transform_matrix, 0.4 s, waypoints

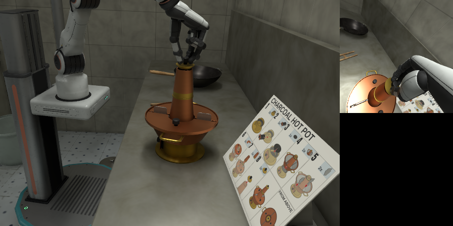R 633 -259 374, 0 3 -100, 78 62 2, 13, tips 21 49 177, 34 84 178, 9 83 178, -14 61 80, -31 59 72. Base. Camera 722 -1215 593, -13 90 -41, 99 16 4
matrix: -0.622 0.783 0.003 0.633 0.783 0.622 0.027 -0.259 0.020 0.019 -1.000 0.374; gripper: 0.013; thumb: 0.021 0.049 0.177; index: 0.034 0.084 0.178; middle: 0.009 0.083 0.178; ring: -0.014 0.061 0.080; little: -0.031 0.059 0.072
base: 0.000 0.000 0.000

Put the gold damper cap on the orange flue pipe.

matrix: -0.622 0.783 0.004 0.632 0.783 0.622 0.027 -0.259 0.019 0.020 -1.000 0.361; gripper: 0.000; thumb: 0.023 0.066 0.172; index: 0.032 0.074 0.175; middle: 0.008 0.076 0.175; ring: -0.014 0.061 0.079; little: -0.030 0.059 0.073
